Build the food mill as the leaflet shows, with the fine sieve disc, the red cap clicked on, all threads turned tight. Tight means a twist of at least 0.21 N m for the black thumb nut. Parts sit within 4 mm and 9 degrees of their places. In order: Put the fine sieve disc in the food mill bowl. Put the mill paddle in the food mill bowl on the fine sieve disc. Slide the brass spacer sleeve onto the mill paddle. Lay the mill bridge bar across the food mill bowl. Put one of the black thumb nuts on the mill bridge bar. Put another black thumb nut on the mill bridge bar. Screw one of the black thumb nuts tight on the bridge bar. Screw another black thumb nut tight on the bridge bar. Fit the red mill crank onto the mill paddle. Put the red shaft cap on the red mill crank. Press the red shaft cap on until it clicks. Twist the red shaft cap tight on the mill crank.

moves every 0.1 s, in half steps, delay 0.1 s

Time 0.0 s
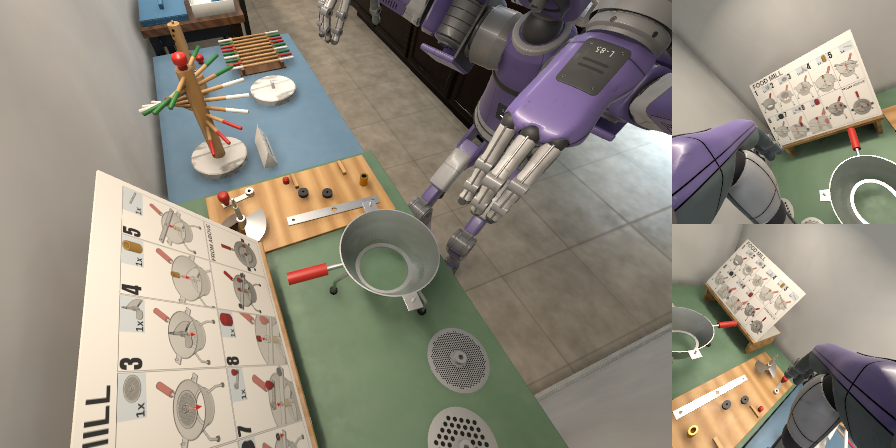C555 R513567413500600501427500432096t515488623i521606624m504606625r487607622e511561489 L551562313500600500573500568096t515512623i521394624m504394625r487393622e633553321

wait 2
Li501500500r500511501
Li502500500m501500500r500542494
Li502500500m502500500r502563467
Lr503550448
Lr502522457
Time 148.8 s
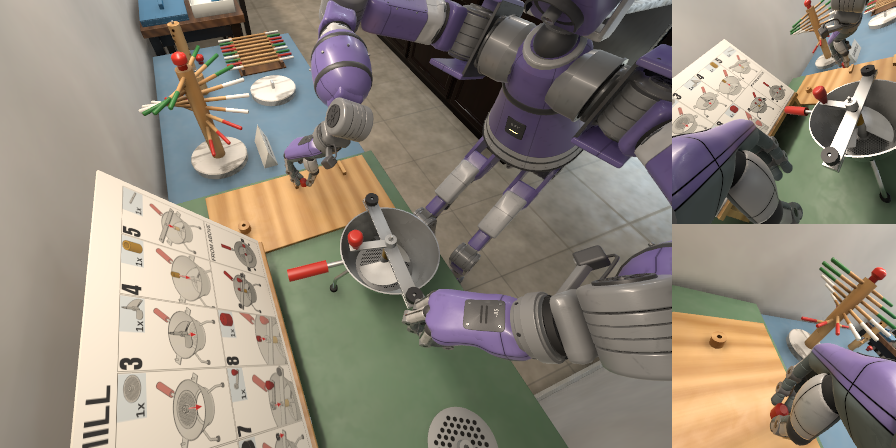C555 R486636377500600500407500537011t514533624i525558626m506560625r490542559e507567439 L541609281500600500595500470035t515478624i523428626m506429625r490460566e630577297

R551460444500442500500
R550460445500444500500
R552458442500442500500
R551460444500444500500
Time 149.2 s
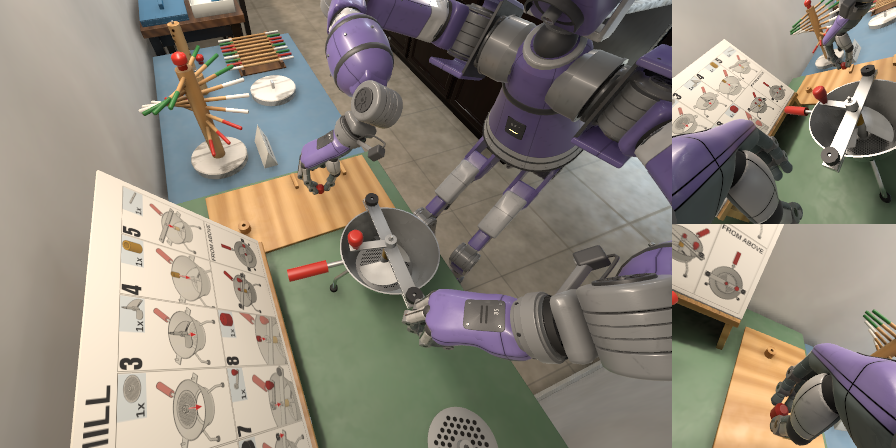C555 R497628364500600500400500494011t514533624i525558626m506560625r490542557e509562438 L541609281500600500595500470035t515478624i523428626m506429625r490460566e630577297

R551462444498444499500
R551460444499442497500e510478491
R551460444500442500500t502508498i498494498e509482489
R551460444500442500500t502509497m500496498e506492487
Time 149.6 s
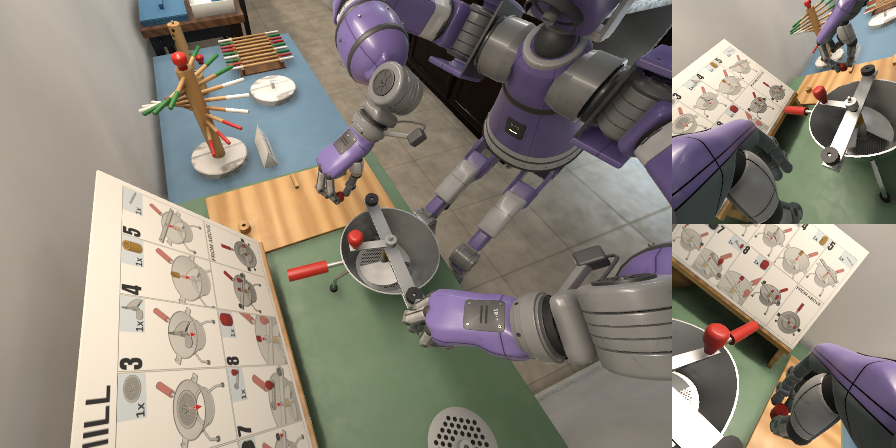C555 R508619351500600500412500452011t514533624i525558626m506560625r490542557e511558436 L541609281500600500595500470035t515478624i523428626m506429625r490460566e630577297

R550462441498442499500t502510497i498493498e505496485
R549470443498444499500r499501499e508494477
R552474442500444500500e507502470
R550480445500444500500e505510469
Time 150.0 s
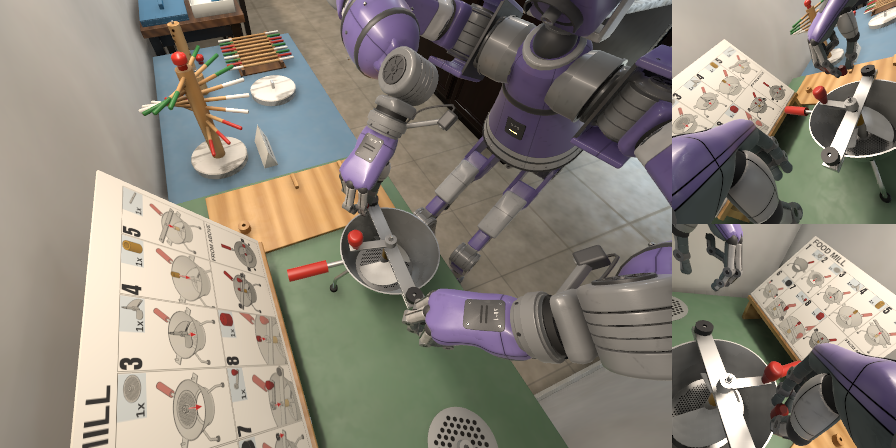C555 R519611338500600500441500419010t515533624i524558626m506559625r490543556e512556432 L541609281500600500595500470035t515478624i523428626m506429625r490460566e630577297

R547488447500444500500
R541494452498450499500
R535498461498460499500
R520500478500478500500
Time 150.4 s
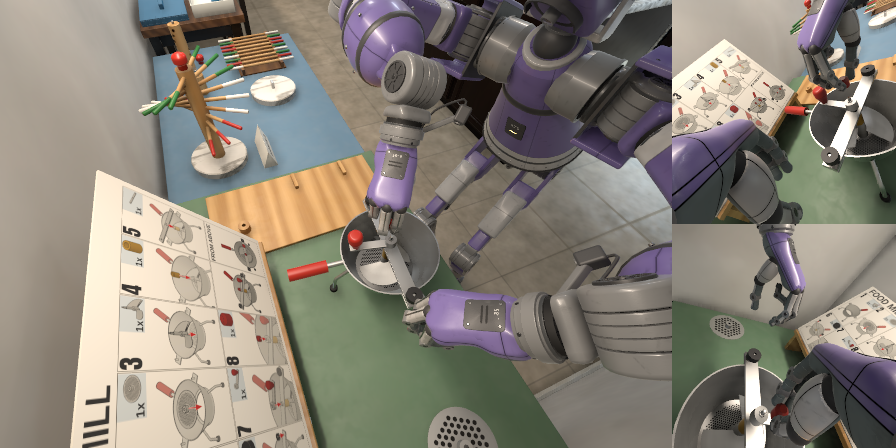C555 R529609327500600500477500403010t515533624i524558626m506559625r489543556e513559424 L541609281500600500595500470035t515478624i523428626m506429625r490460566e630577297

R507502494500492500500
hold
hold
hold
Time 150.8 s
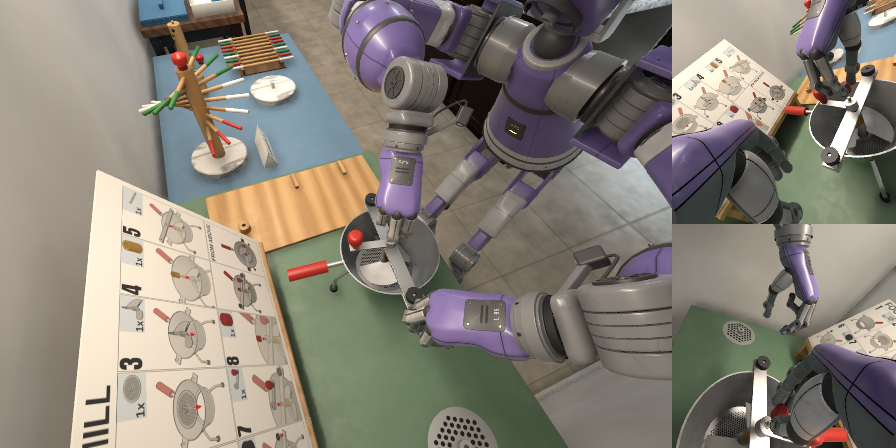C555 R531609325500600500484500401010t515533624i524558626m506559625r489543556e514561422 L541609281500600500595500470035t515478624i523428626m506429625r490460566e630577297

L500500500
R497500501499500497500
R497502503497500492500
R496506505494500489500
R496508505494500489500
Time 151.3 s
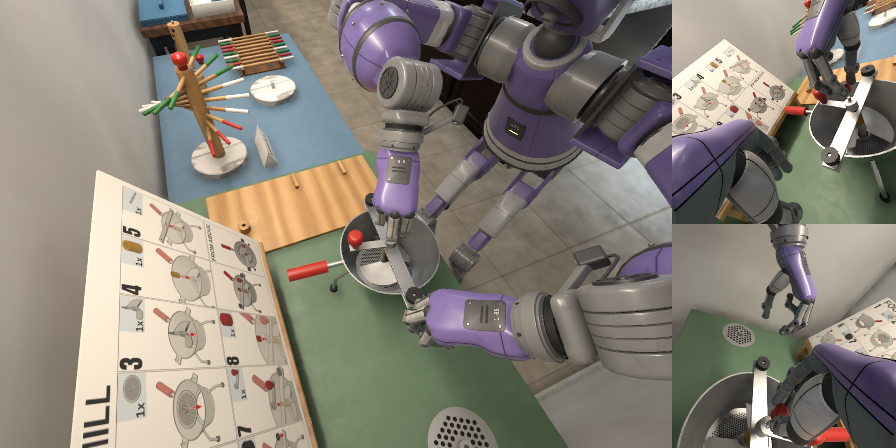C555 R530609325504600498484499401010t515533624i524558626m506559625r489543556e513561423 L541609281500600500595500470035t515478624i523428626m506429625r490460566e630577297

R495510502494500493500
R497518501497500497500
R500518500
hold
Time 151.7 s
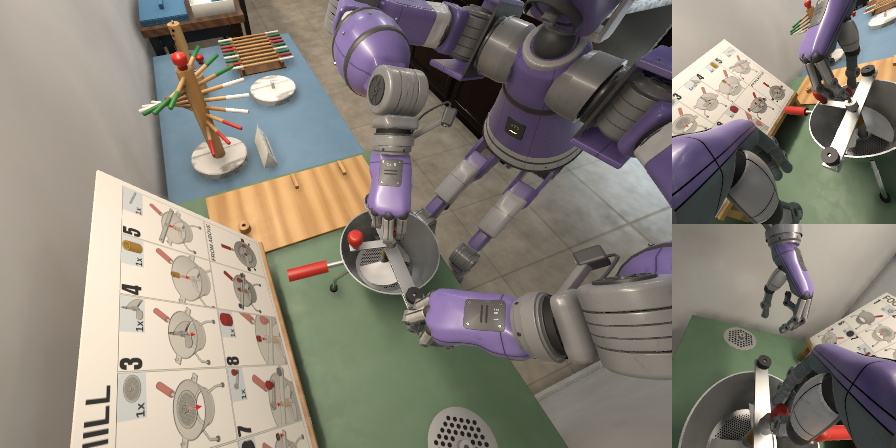C555 R530612326509599495484496401010t515533624i524558626m506559625r489543556e511565425 L541609281500600500595500470035t515478624i523428626m506429625r490460566e630577297

hold
hold
R501502503
R501504503
R500508500
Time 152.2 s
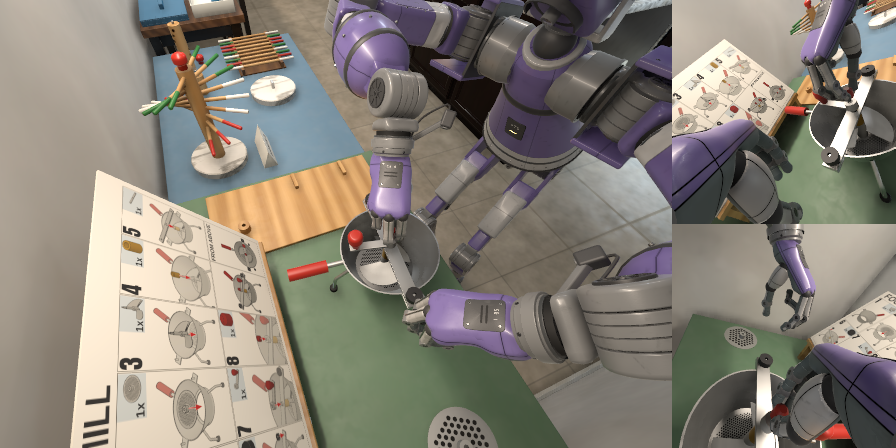C555 R530613326508600495484496401010t515533624i524558626m506559625r489543556e511566426 L541609281500600500595500470035t515478624i523428626m506429625r490460566e630577297

R500510500
hold
R500502500
hold
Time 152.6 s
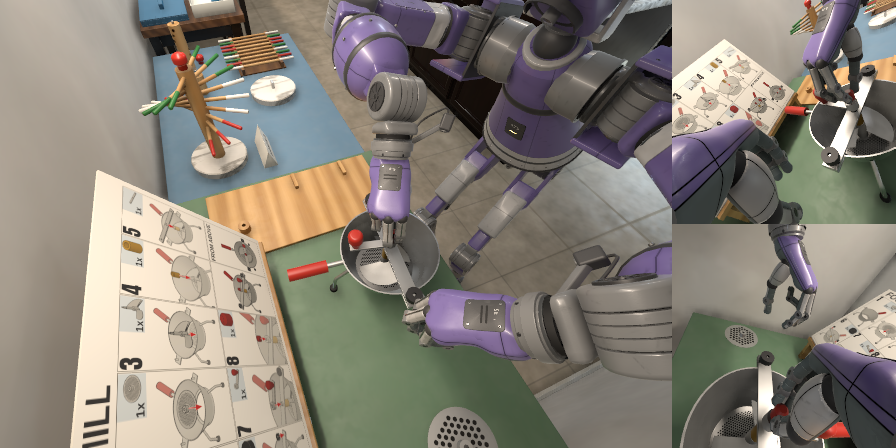C555 R530614326508600495483496401010t515533624i524558626m506559624r489543556e511566426 L541609281500600500595500470035t515478624i523428626m506429625r490460566e630577297

hold
R500504500
R500508500
R500508500
hold
Rt502509498m500497500
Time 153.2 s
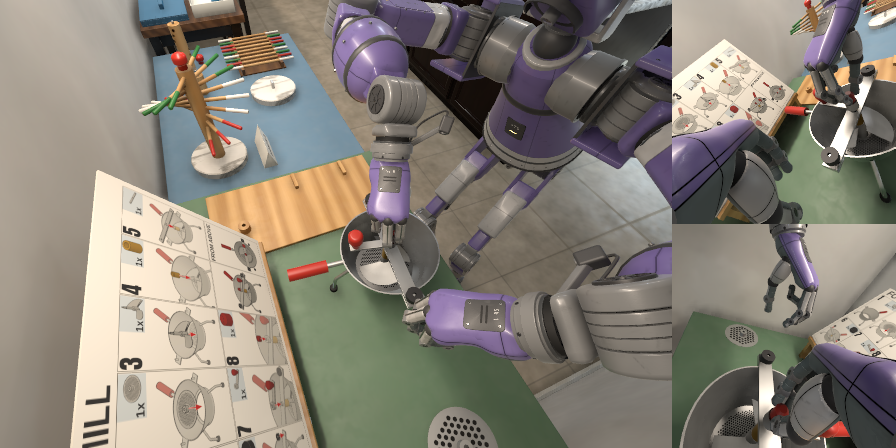C555 R530615326508600495484496401010t515533624i524558626m506559624r489543556e510567425 L541609281500600500595500470035t515478624i523428626m506429625r490460566e630577297

Rt502510497m500497499
Rt502508498i499495498m500498499
Rt501503499i500498499m500499499
Rt500499500i500501500m500501500
Rt500499500i500501500m500501500
Rt500498500i500502500m500502500
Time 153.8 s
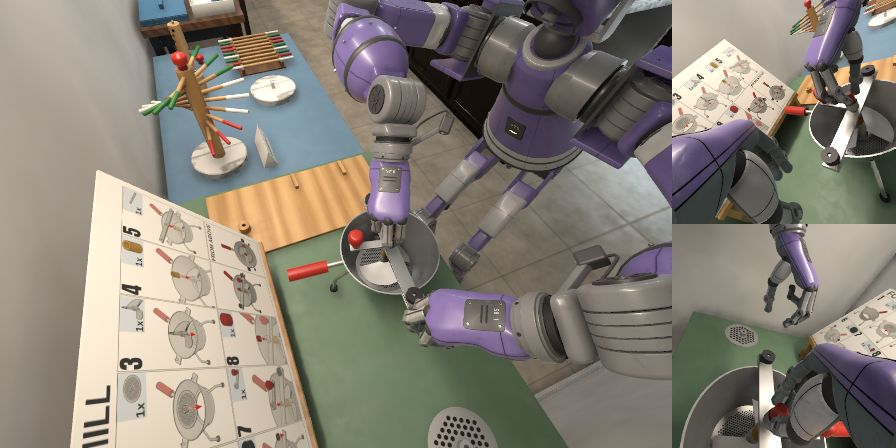C555 R530615326508600495483496401013t515532624i524559626m506560625r489543556e510567426 L541609281500600500595500470035t515478624i523428626m506429625r490460566e630577297

Rt500498500i500502500m500503500
Rt500497500i499503500m500503500
Rt500499500
R501496498499500502500i500503500r500498504
